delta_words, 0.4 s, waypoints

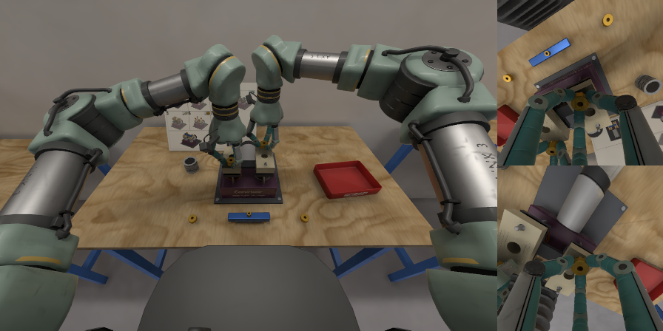R 51 341 440, 0 100 1, 100 0 6, 22, tips 0 -19 146, 17 9 145, -16 10 146. L -53 344 359, 0 100 0, -100 0 -6, 21, tips 0 19 146, 16 -8 146, -16 -11 146. Base. Head 0 45. Camera 531, 0 71 70, 100 0 0

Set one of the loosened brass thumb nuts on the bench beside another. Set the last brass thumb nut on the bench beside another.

R up 4 near 1 ccw 48 close 15t500515493i483490490m517490490 L up 6 away 2 ccw 48 close 15t500487494i480507489m516515489 B500500500 E501499
